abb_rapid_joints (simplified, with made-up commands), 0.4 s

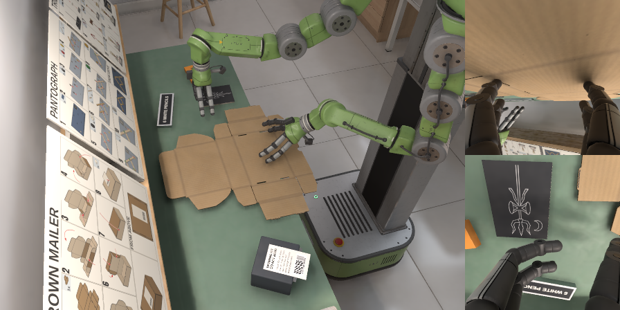R joints 11 29 17 54 138 119 39, 621 -313 843, 6 -4 -100, 1 100 -4, 69, tips 18 19 125, 18 104 128, -18 104 128, -18 14 128. L joints -42 -12 -9 118 143 57 100, 449 -40 829, 73 -29 -61, 38 92 2, 126, tips 18 74 146, 18 -74 147, -18 -74 147, -18 74 147. Torso joints 728. Base. Camera 823 894 1919, -17 -63 -76, -96 27 -1
T_ROB_R: MoveAbsJ [11.4,29.2,16.7,54.3,138.3,118.6,38.6], v10, fine, tool0;
T_ROB_R: g_MoveTo 68.6;
T_ROB_R: Set_thumb [18.4,19.2,124.9];
T_ROB_R: Set_index [18.4,103.8,128.0];
T_ROB_R: Set_middle [-18.4,103.8,128.1];
T_ROB_R: Set_ring [-18.4,13.9,128.0];
T_ROB_L: MoveAbsJ [-41.9,-12.0,-8.8,118.3,143.2,57.4,100.3], v10, fine, tool0;
T_ROB_L: g_MoveTo 126.1;
T_ROB_L: Set_thumb [18.4,73.9,146.4];
T_ROB_L: Set_index [18.4,-73.9,146.6];
T_ROB_L: Set_middle [-18.4,-74.1,146.5];
T_ROB_L: Set_ring [-18.4,73.6,147.0];
Set_torso [728.1];
Set_base [0.0,0.0,0.0];

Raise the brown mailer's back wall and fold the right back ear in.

T_ROB_R: MoveAbsJ [11.7,29.7,15.0,53.7,141.1,115.8,40.0], v40, fine, tool0;
T_ROB_R: g_MoveTo 66.8;
T_ROB_R: Set_thumb [18.4,21.0,120.3];
T_ROB_R: Set_index [18.4,103.1,127.7];
T_ROB_R: Set_middle [-18.4,103.1,127.7];
T_ROB_R: Set_ring [-18.4,16.8,120.4];
T_ROB_L: MoveAbsJ [-45.6,-13.7,-11.0,115.7,131.5,46.5,116.0], v40, fine, tool0;
T_ROB_L: Set_index [18.4,-74.1,146.5];
T_ROB_L: Set_ring [-18.4,73.2,147.8];
Set_base [-0.1,0.0,0.0];
